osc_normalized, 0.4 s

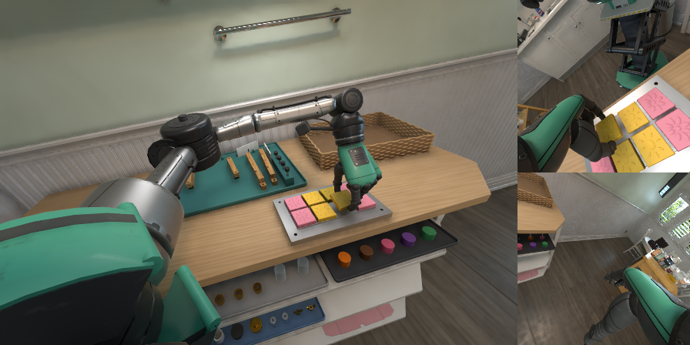R 444 -358 293, 0 0 -100, 100 0 0, 96, tips 15 -12 123, 21 106 124, 4 106 125, -13 107 122, -28 104 102. L 515 228 61, 10 18 -98, 48 85 21, 28, tips 15 -17 124, 15 -75 126, 6 -45 63, -10 -42 56, -22 -42 51. Base. Head 48 25. Camera 147 69 398, 51 68 -54, 73 -66 -14

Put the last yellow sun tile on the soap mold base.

[0.000, 0.000, 0.000, 0.000, 0.000, 0.000, -1.00, 0.000, 0.000, 0.000, 0.000, 0.000, 0.000, 0.000, 0.000, 0.000, 0.000, 0.000, 0.000, 0.000, 0.000, 0.000, -0.007, -0.002, -0.012, 0.011, -0.008, -0.016, 0.73, 0.000, 0.000, 0.000, 0.000, 0.000, 0.000, 0.000, 0.000, 0.000, 0.000, 0.000, 0.000, 0.000, 0.000, 0.000, 0.000, 0.000, 0.000, 0.000, 0.000]
